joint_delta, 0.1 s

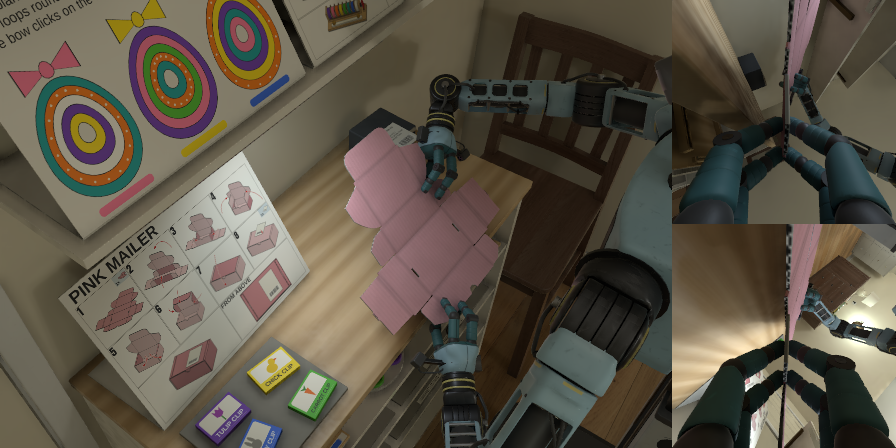R joints 59 35 -65 66 -51 86 43, 483 -81 123, -37 82 -43, -76 1 65, 0, tips 19 -4 130, 19 8 130, -19 7 130, -19 -5 130. L joints 5 51 -74 97 -144 -57 -30, 327 74 23, 58 -77 28, -43 0 90, 0, tips 19 6 129, 19 -6 129, -19 -6 129, -19 6 128. Torso joints 702. Base. Camera 46 809 1066, 41 -54 -73, -80 -60 -1

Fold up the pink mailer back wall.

R482539511578458427438500t500528480i500459465m500461466r500538467 L490554510597581604530500t500473481i500536470m500535471r500465469 B500500500
